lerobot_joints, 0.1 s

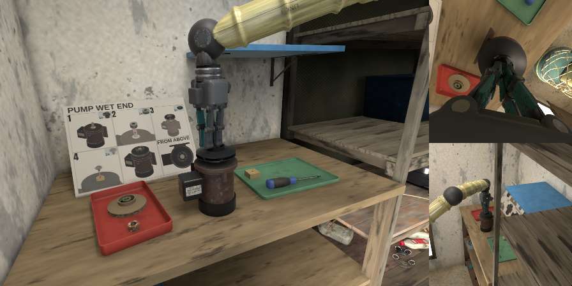R joints 127 10 47 74 137 73 129, 861 8 199, 0 0 -100, -100 -5 0, 9. Torso joints 526. Camera 392 316 365, 79 -54 -30, -57 -82 -3
{"j1.pos": 127.0, "j2.pos": 10.1, "j3.pos": 46.8, "j4.pos": 74.2, "j5.pos": 136.8, "j6.pos": 73.1, "j7.pos": 129.4, "grip.pos": 8, "t1.pos": 526.1}

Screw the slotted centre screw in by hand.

{"j1.pos": 127.0, "j2.pos": 10.1, "j3.pos": 46.8, "j4.pos": 74.2, "j5.pos": 136.8, "j6.pos": 73.2, "j7.pos": 129.3, "grip.pos": 21, "t1.pos": 526.0}
